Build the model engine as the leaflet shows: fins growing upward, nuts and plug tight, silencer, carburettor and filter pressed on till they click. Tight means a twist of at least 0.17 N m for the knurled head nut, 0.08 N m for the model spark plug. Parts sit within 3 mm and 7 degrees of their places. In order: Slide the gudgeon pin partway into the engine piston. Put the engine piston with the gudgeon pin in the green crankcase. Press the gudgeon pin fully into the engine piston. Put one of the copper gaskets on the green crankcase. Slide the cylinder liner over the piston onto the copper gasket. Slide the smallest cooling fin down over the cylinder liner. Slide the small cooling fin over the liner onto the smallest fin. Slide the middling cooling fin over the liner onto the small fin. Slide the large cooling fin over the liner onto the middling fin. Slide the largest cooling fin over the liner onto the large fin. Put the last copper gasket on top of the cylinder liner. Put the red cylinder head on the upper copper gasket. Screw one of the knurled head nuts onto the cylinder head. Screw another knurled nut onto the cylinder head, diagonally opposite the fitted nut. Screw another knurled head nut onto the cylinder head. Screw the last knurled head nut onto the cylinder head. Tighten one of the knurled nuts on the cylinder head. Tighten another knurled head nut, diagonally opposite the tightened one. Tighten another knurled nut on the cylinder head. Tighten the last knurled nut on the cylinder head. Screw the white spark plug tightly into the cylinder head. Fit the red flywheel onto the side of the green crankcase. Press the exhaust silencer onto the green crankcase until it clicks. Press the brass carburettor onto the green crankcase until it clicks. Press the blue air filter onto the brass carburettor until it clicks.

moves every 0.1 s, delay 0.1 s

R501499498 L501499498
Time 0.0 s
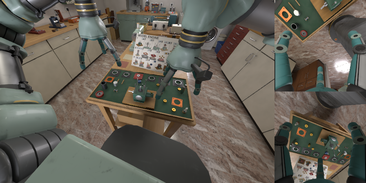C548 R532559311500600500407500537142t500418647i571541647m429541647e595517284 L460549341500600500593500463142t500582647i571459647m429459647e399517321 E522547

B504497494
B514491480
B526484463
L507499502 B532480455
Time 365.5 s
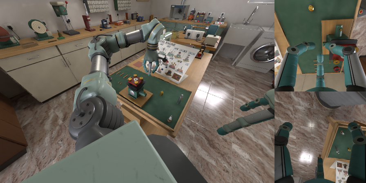C545 R575560273500600500448500586142t500418647i571541647m429541647e609518214 L520585379500600500488500401030t500523647i520489646m480489646e453542364 E559545

L521517452500459500500
L522518449500455500500
L523519448500454499500
L523519448500453499500
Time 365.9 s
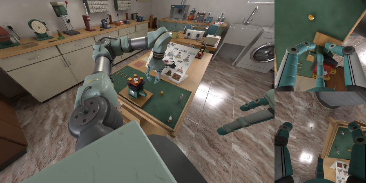C545 R575560273500600500448500586142t500418647i571541647m429541647e609518214 L526591365499600500530501405030t500523647i520489646m480489646e457544365 E559545

L522519447500453499500
L522519447500453500500
L522519447500453500500
L523519447499453499500
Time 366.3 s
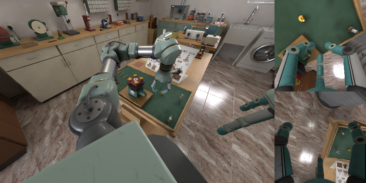C545 R575560273500600500448500586142t500418647i571541647m429541647e609518214 L535599346499600501579501438030t500523647i520489646m480488646e470549367 E559545

L523519448500453499500
L523519448500453499500
L521518450500455500500
L520516453499458500500
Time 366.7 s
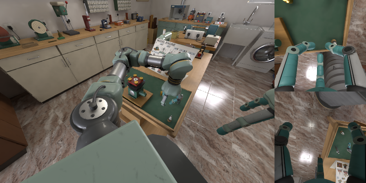C545 R575560273500600500448500586142t500418647i571541647m429541647e608518214 L542605331500600501598500481030t500523647i520489646m480488646e481554367 E559545

L516513462499466500500
L512509471500475499500
L506505483500485499500
hold
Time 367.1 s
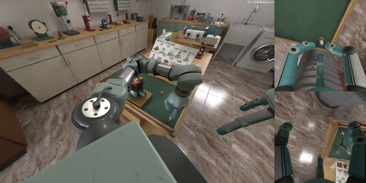C545 R575560273500600500448500586142t500418647i571541647m429541647e608518214 L547609319500600500598500519030t500523647i520489646m480488646e495562364 E559545

L500500497500498500500
hold
hold
hold
L500505499
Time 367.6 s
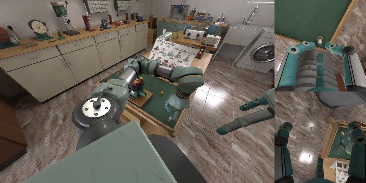C545 R575560273500600500448500586142t500418647i571541647m429541647e608518214 L547610318500600500597500522030t500523647i520489646m480488646e497563364 E559545

L500512499
L499518499500499500500
L499518499
L499518499
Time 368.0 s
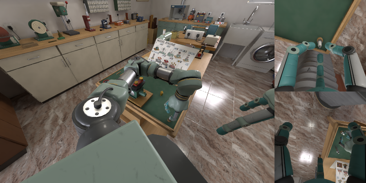C545 R575560273500600500448500586142t500418647i571541647m429541647e608518214 L547614318500600500597500523030t500523647i520489646m480488646e496565364 E559545

L500517499500500500500
L500516499
L500514499
L499509499
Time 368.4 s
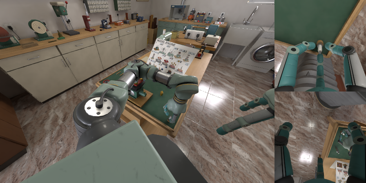C545 R575560273500600500448500586142t500418647i571541647m429541647e608518214 L547621318500600500597500523030t500523647i520489646m480488646e495570363 E559545

hold
hold
Lt500496500i497502500m503502500
Lt500495500i496502500
